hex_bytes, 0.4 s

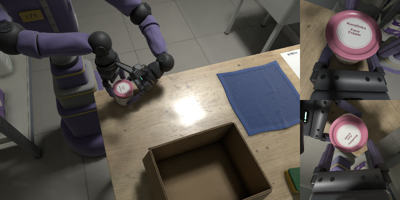R -98 622 435, 16 98 -7, -38 0 -92, 67. L -75 677 430, -77 42 -48, -53 0 85, 62. Camera 707, 1 85 52, 100 -2 0

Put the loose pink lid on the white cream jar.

7E07EF8BE8008008000F179A80783980080080024B
